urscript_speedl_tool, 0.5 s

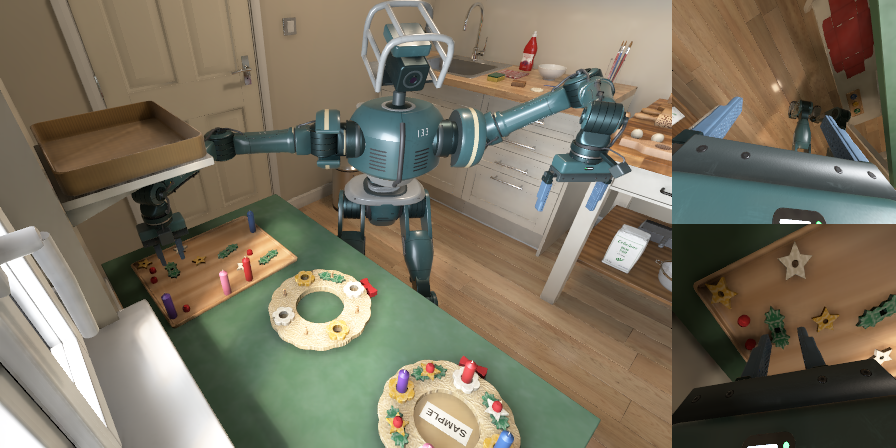R -452 655 769, 0 100 1, 83 -1 55, 38. L 536 469 732, 0 100 0, -100 0 -1, 110. Base. Camera 705, 0 58 82, 100 1 0

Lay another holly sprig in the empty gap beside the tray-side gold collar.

speedl(in_tool([0.006, -0.016, 0.010, 0.00, 0.00, 0.00]), a=5) # right
rq_move(167) # right
speedl(in_tool([0.000, 0.000, 0.000, 0.00, 0.00, 0.00]), a=5) # left
rq_move(0) # left
set_base([0.000, 0.000, 0.000])
